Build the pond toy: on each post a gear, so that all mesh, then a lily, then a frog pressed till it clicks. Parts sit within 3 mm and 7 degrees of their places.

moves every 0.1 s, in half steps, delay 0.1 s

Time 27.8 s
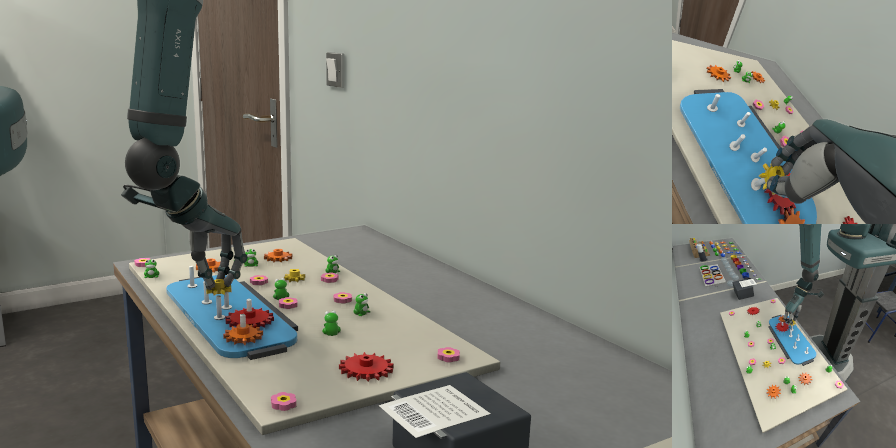C516 R453605532500600500571500571011t515532624i524558626m506559625e441465514

R498510502
R500514500
R500514500500502500500
R502518498506512506500
R502524496511524512500
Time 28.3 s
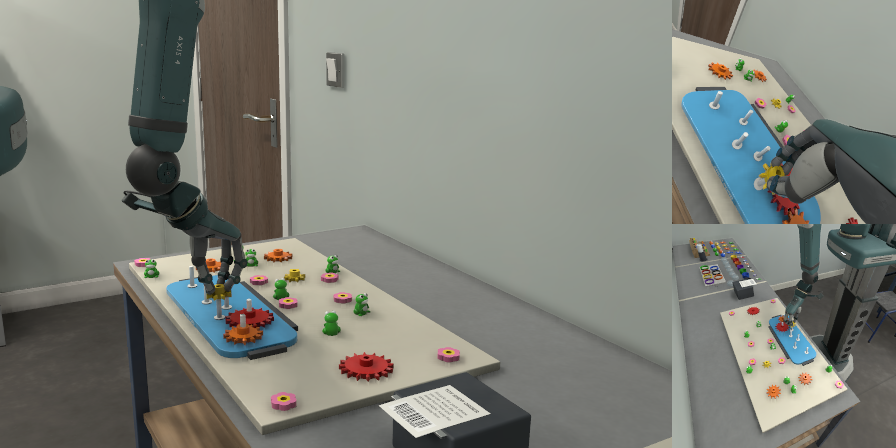C516 R453608532500600500571500571011t516532624i524558626m506558625e441468515

R504528496513528513500
R504526496513526511500
R502522498508516506500
R500518498504506502500
R500514498
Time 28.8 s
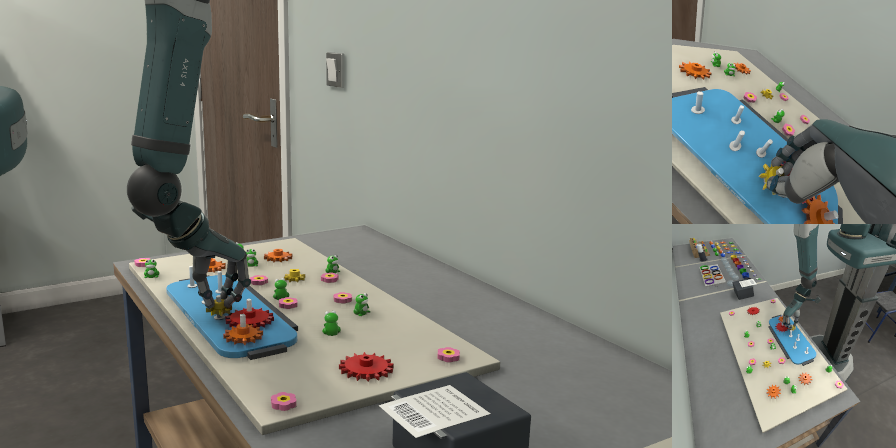C516 R453615532491599511584501555011t516532624i524558626m506558625e444475516

R500510500t500508498i499495498m501498499
hold
R500502500
Rt500510497i498494498
Rt500511497m500497499
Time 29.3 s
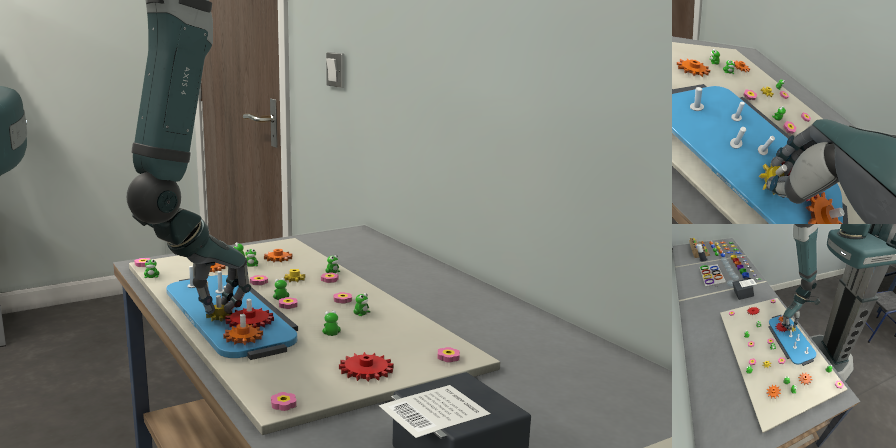C516 R453617532491599512584501554012t516532624i524558626m506559624e445478516

Rt500508498i499495499
Rt500503500i500498500m500499500
R500500500t500499500i500501500m500501500
R500496500t500497500i500503500m500504500
R500492500498498500500t500495499i500505499m500506500
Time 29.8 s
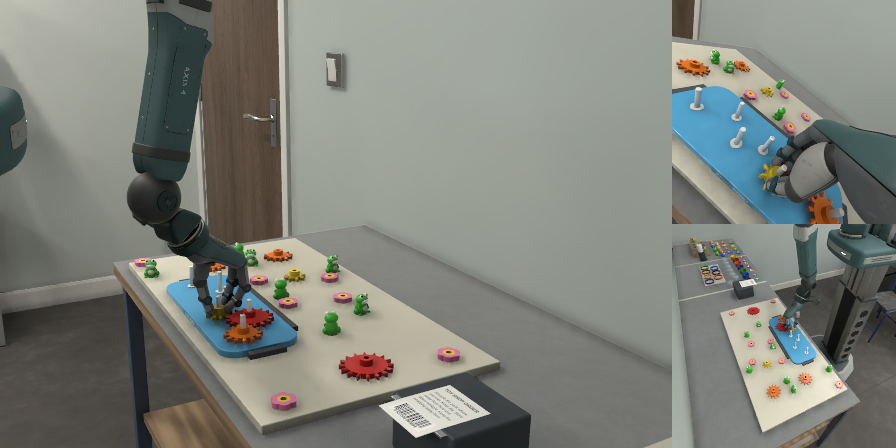C516 R453617532491599512584501554014t516530625i524560626m506559625e445478516

R500476504496490496500t500488499i500512499m500514500
R501460512492482492500t500491500i500513500m500511501
R506456536490474490500i500509500
R511460566490470490500t499499500
R516476591492470490500
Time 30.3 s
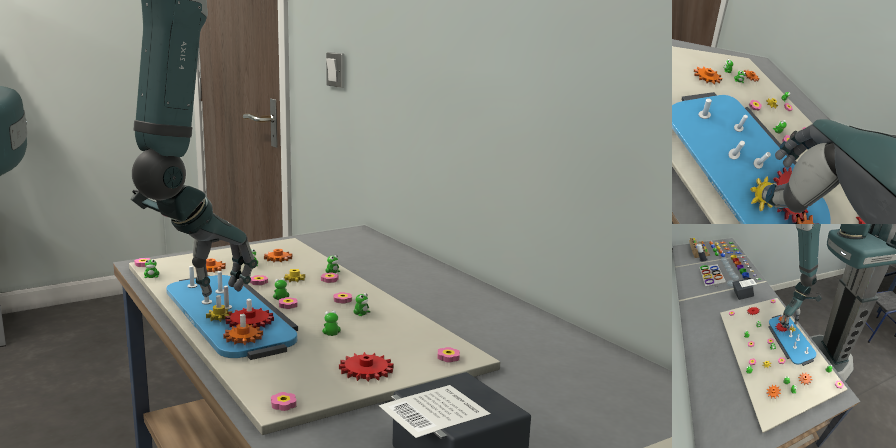C516 R454608537496600504575500567038t516520624i524573625m506573625e441469516

R519492605494472492500
R519498609496478496500
R519498609500486498500
R519500609502490500500
R521500609502490500500
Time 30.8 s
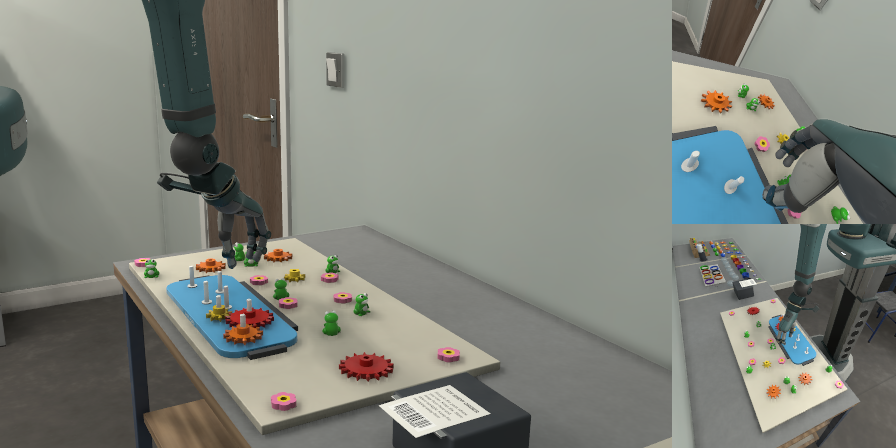C516 R459606566500600500559500581038t515520624i524574625m506573625e433467522

R521500609500490500500
R521498607500492500500
R519500607502492500500
R519504605502494500500
R521510605502494500500
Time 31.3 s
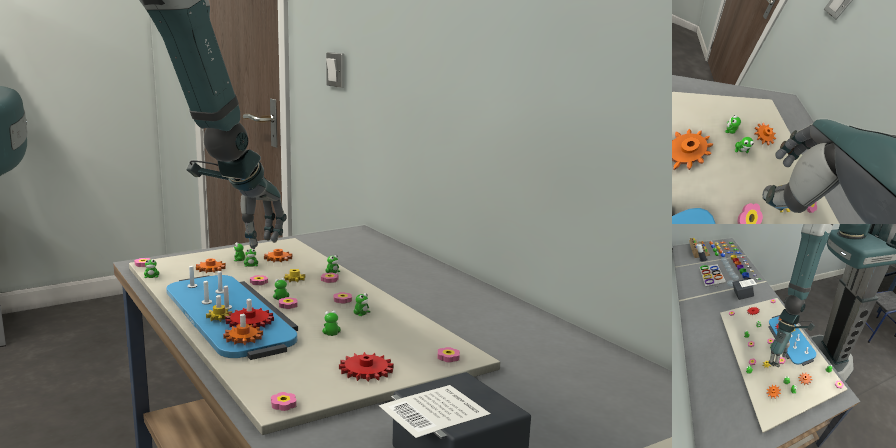C516 R465607595500600499552501585038t515520624i524574625m506573625e429477529

R520516601502494500500
R516526587502494500500
R513532570
R510530540
R505522516
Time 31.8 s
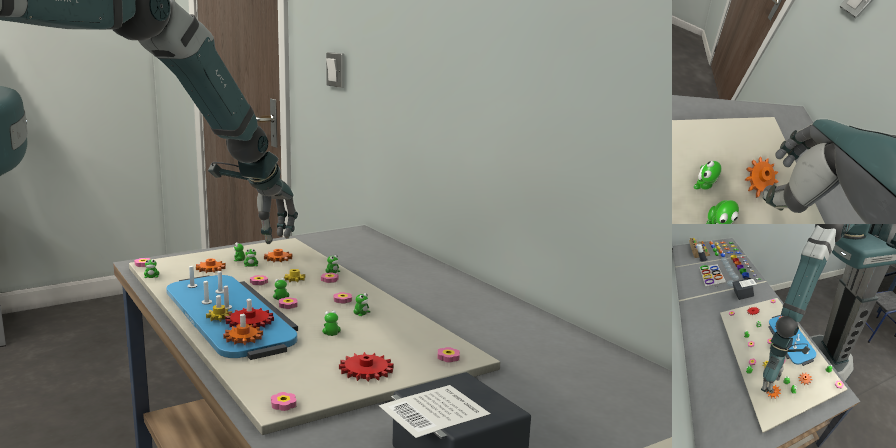C516 R469613619499600499549501587038t515520624i524574625m506573625e427500534

R500512504
hold
hold
hold
R500512498500498498500t500505500i499495500m500495500
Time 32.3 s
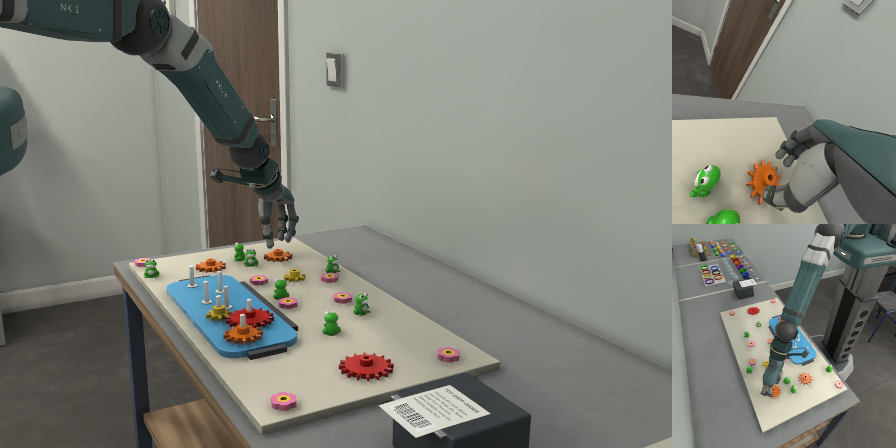C516 R470615620500600500549500587038t515520624i524574625m506573625e427505534

R500524498
R500524498t500505500i500495500m500495500
R500518500t500504500i500495500m500495500
R500510500t500504500i500495500m500495500
R500504500i500495500m500495500
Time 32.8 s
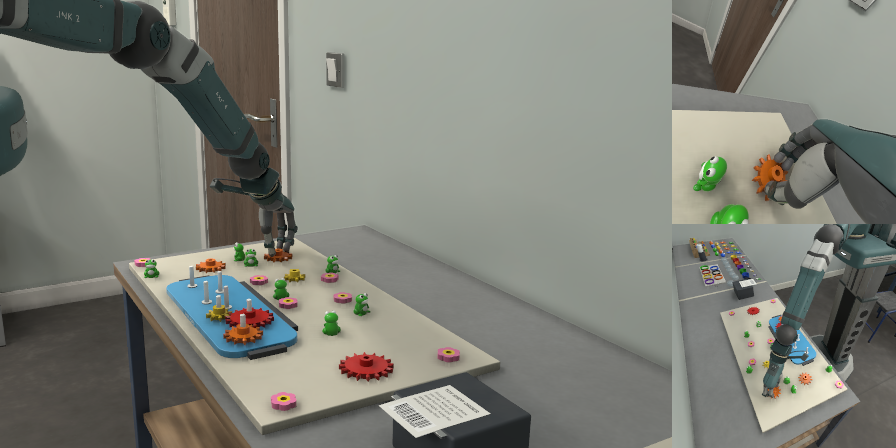C516 R470620619500600500548500588025t515526624i524567625m506566625e427510533

Rt500504500i500495500m500495500
Rt500504500i500495500m500495500
Rt500504500i500495500m500495500
Rt500502500i500495500m500499500
Rt500501500i500499500m500499500
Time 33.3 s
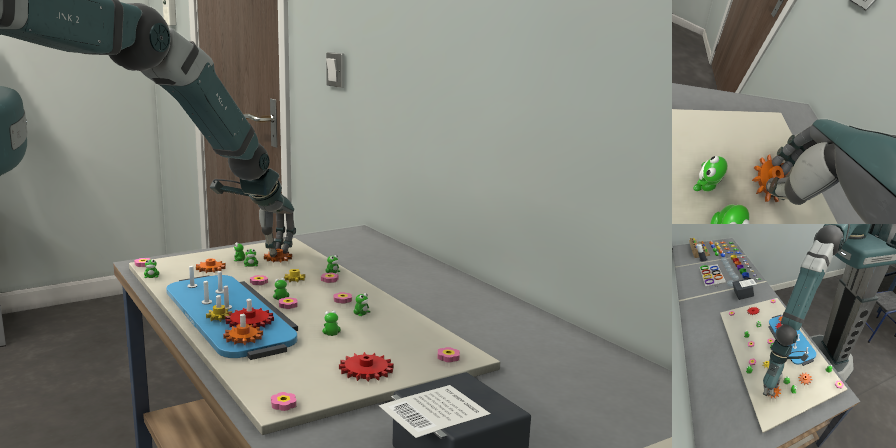C516 R470620620500600500548500588014t515530625i524559626m506559626e426511533

Rt500506498i499499499m500497498
R500498498t501510497i499497498m500495497
R500482494t501511497i499495498m500494497
R497460488
R492444462500502500500
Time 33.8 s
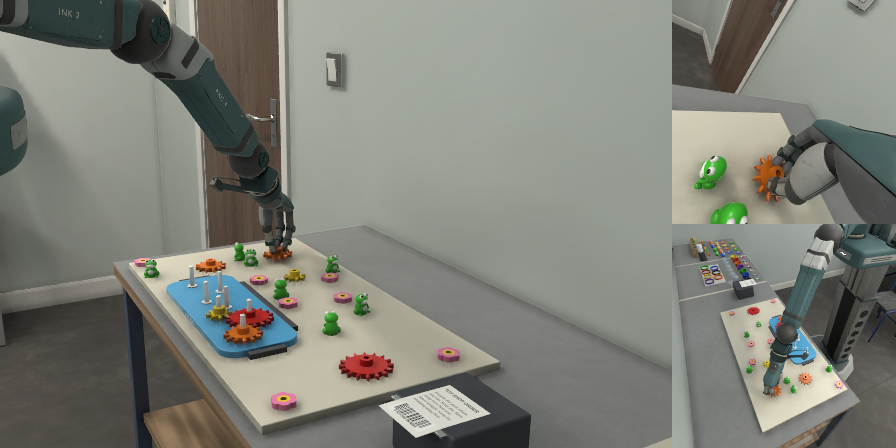C516 R469618619500600500548500588013t515531624i524559625m507559625e427508533

R487442434500504500500m499495498
R482454415500506500500
R480468403500506502500
R479482395498506500500
R479490393498506500500
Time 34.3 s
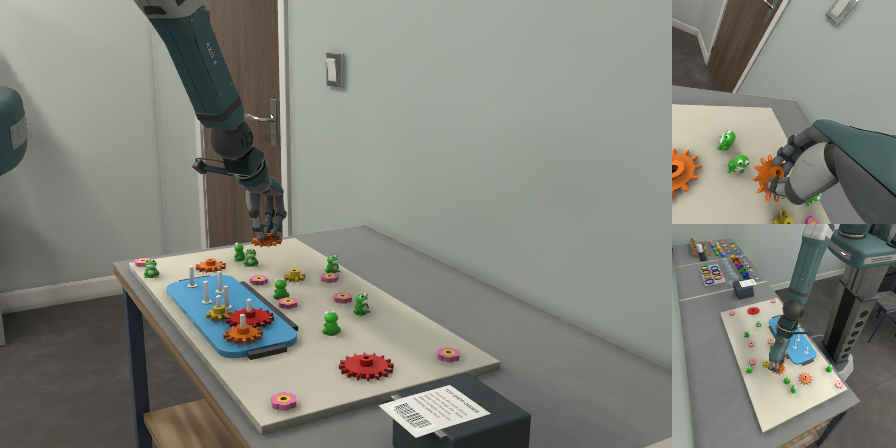C516 R465606598501600501552499586012t515531624i524559625m506559625e428481531

R479496391498508502500
R479500391498508502500
R479502391498508500500
R479502391500510500500
R479502393500510502500
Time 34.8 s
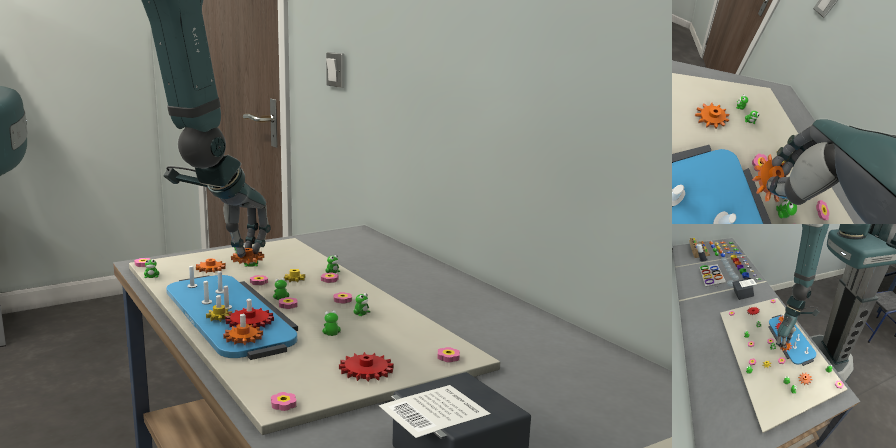C516 R459605569501600501558499582012t515531624i524559625m506559625e431468524

R480502397498510502500
R482502411498510500500
R487502428500508500500
R492502454498506500500
R497502478
